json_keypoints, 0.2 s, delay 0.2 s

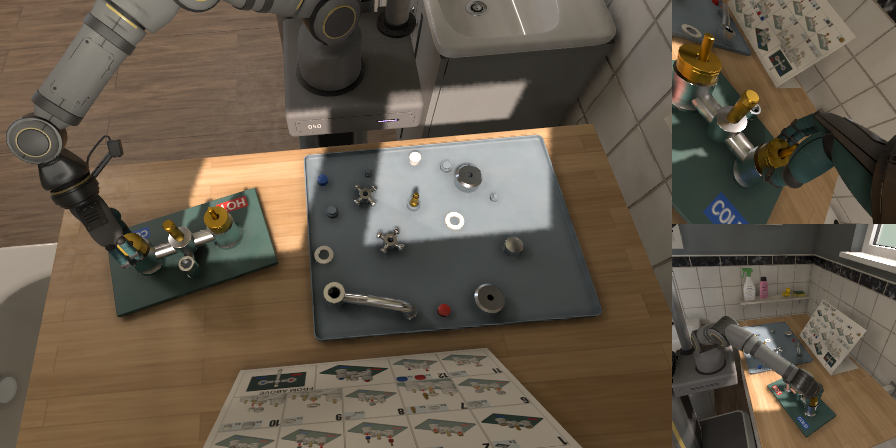R 451 -368 933, 0 0 -100, 92 39 0, 36, tips 13 15 105, 20 63 106, 5 63 105. Base. Camera 747 -16 1600, -42 0 -91, 7 100 -3
{"arm": {"points": [450.9, -368.9, 1052.5, 425.4, -379.2, 932.4, 476.8, -357.6, 932.6], "thumb": [13.2, 14.5, 104.6], "index": [20.3, 63.1, 105.6], "middle": [5.3, 62.9, 105.1]}, "base": [0.0, 0.0, 0.000]}

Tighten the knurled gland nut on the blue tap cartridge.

{"arm": {"points": [451.1, -369.3, 1051.9, 430.7, -365.6, 932.0, 470.4, -372.1, 931.8], "thumb": [14.1, 30.3, 101.9], "index": [19.3, 52.1, 103.4], "middle": [5.3, 53.8, 103.0]}, "base": [0.1, 0.0, 0.000]}
